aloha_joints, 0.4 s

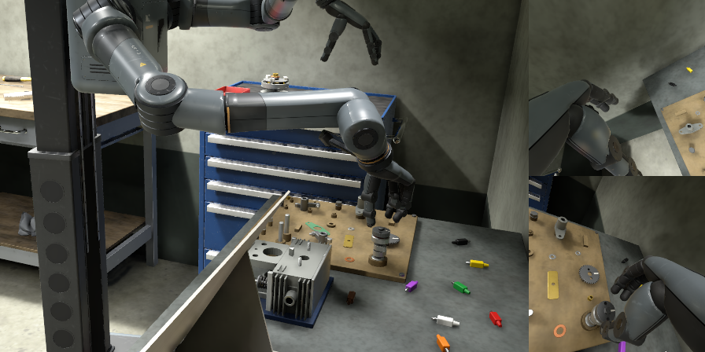R joints 39 51 -26 69 80 -64 -37, 676 -361 102, 0 0 -100, 74 67 0, 43, tips 17 17 123, 26 77 124, 6 77 124, -13 40 66. L joints 80 39 -57 104 55 -95 74, 606 -12 363, 0 0 -100, -100 0 0, 96, tips 17 13 122, 29 -106 123, 6 -107 125, -18 -107 121. Torso joints 747. Base. Camera 523 -1417 522, -7 95 -32, 99 9 4
[1.401, 0.681, -0.991, 1.810, 0.952, -1.659, 1.285, 1.00, 0.017, 0.013, 0.122, 0.029, -0.106, 0.123, 0.006, -0.107, 0.125, -0.018, -0.107, 0.121, 0.679, 0.894, -0.451, 1.203, 1.404, -1.109, -0.640, 0.45, 0.017, 0.017, 0.123, 0.026, 0.077, 0.124, 0.006, 0.077, 0.124, -0.013, 0.040, 0.066, 0.747, 0.000, 0.000, 0.000]

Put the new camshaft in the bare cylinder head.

[1.401, 0.681, -0.991, 1.810, 0.952, -1.659, 1.285, 1.00, 0.017, 0.013, 0.122, 0.029, -0.106, 0.123, 0.006, -0.107, 0.125, -0.018, -0.107, 0.121, 0.674, 0.891, -0.452, 1.200, 1.400, -1.100, -0.644, 0.48, 0.017, 0.015, 0.124, 0.026, 0.078, 0.125, 0.006, 0.078, 0.125, -0.013, 0.041, 0.067, 0.747, 0.000, 0.000, 0.000]
